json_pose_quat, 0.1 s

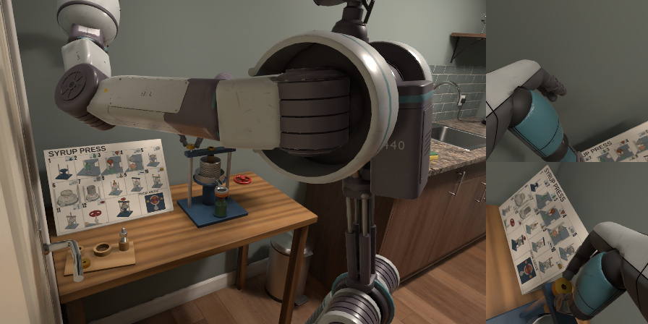R 654 -175 296, 1 0 -100, 92 40 1, 14, tips 22 32 153, 24 78 155, 9 55 79. L 862 47 618, 0 0 -100, -94 33 1, 119, tips 21 14 152, 30 -130 154, 6 -130 154. Base. Camera -184 685 705, 52 -77 -37, -80 -59 8
{"right": {"position": [0.654, -0.175, 0.296], "rotation": [0.004, 0.547, 0.837, 0.002], "gripper": 0.014, "thumb": [0.022, 0.032, 0.153], "index": [0.024, 0.078, 0.155], "middle": [0.009, 0.055, 0.079]}, "left": {"position": [0.862, 0.047, 0.618], "rotation": [0.000, 0.577, -0.817, -0.003], "gripper": 0.119, "thumb": [0.021, 0.014, 0.152], "index": [0.030, -0.130, 0.154], "middle": [0.006, -0.130, 0.154]}, "base": [0.000, 0.000, 0.000]}

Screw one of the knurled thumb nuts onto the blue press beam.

{"right": {"position": [0.653, -0.175, 0.292], "gripper": 0.000, "thumb": [0.023, 0.044, 0.151], "index": [0.025, 0.066, 0.151]}, "left": {"position": [0.861, 0.047, 0.618], "thumb": [0.021, 0.013, 0.152]}}
